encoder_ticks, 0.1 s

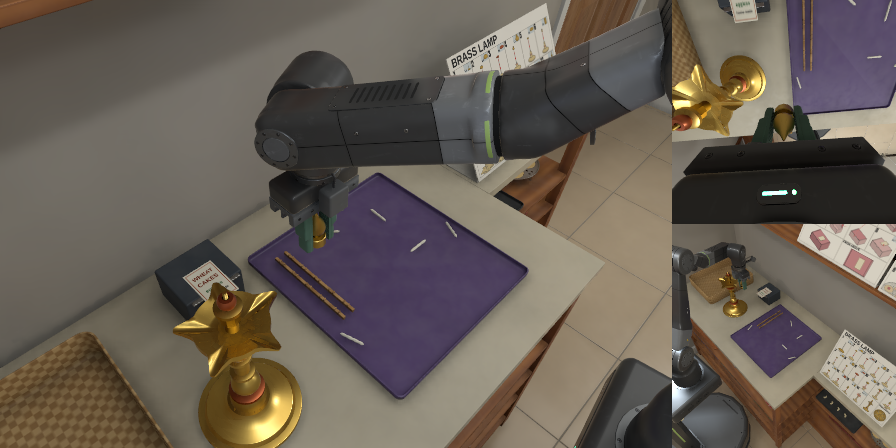R joints -20 35 72 0 72 -152, 589 121 302, 0 -1 -100, -13 -99 1, 27. Torso joints 503. Base. Camera 265 489 835, 43 -54 -72, -78 -63 1
1822,2452,2869,2045,2871,314,27,503,0,0,2048

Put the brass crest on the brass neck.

1764,2452,2808,2050,2935,233,0,503,0,0,2048
